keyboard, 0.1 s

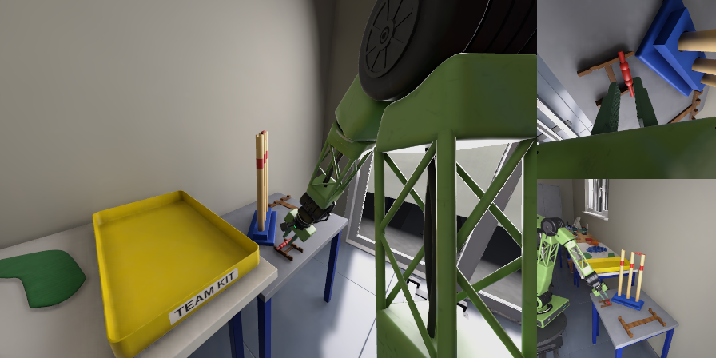R 77 480 614, -34 87 35, -61 -49 62, 22. Base. Head 0 19. Camera 533, 0 33 94, 100 0 0

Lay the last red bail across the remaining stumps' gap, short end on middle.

> a3 f9 w3
